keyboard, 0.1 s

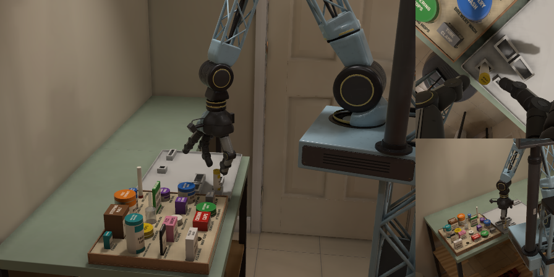R 21 611 1439, 0 100 0, -58 0 82, 50, tips 0 -38 175, 30 125 157, 0 36 178, -30 125 157. Camera 717, 0 34 94, 100 1 0

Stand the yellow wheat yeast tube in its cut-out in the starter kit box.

> f5 x11 thumb 0 -1 0 ring 0 -2 2
